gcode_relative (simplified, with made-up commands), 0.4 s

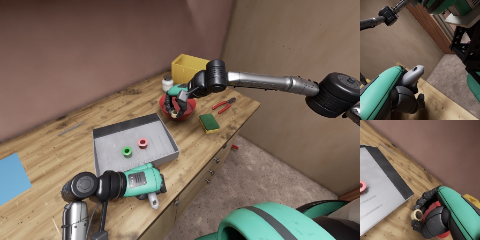R 507 220 149, 4 4 -100, 84 55 6, 17, tips 15 30 124, 24 62 125, 6 62 125, -10 42 57, -22 41 52. L 281 316 48, 11 -30 -95, -10 95 -31, 0, tips 14 -43 119, 21 -42 64, 5 -40 64, -9 -32 64, -18 -30 61. Camera 91 331 539, 68 -22 -70, -24 -97 6

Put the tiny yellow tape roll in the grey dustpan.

T1 G91 G1 X-20.9 Y69.5 Z3.8 A1.9 B-1.8 C6.1 S2.9
T1 M100 (little) -0.5 1.3 -1.0
T2 G91 G1 X0.1 Y0.0 Z0.0
